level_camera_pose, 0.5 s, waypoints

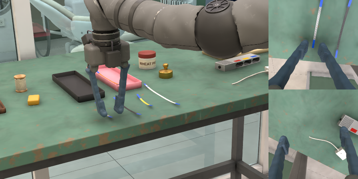R 218 284 1288, 0 100 0, 34 0 94, 124. L -72 399 1011, 0 100 0, 91 0 41, 25. Camera 429, -1 33 94, 100 4 0
R554571572500600500534500594124 L482600503500600500591500541025

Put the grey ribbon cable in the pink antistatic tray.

L482604503500600500591500541012
